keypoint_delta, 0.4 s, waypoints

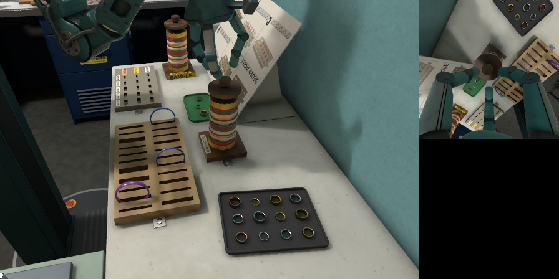R 23 284 579, 19 98 -4, -92 16 -35, 42, tips 0 -29 152, 25 14 152, -26 15 153. Base. Camera 1325, 1 64 77, 100 -1 0

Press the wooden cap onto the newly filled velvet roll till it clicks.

R423458476517492496519500495t500500500i500500500m500500500 B500500500
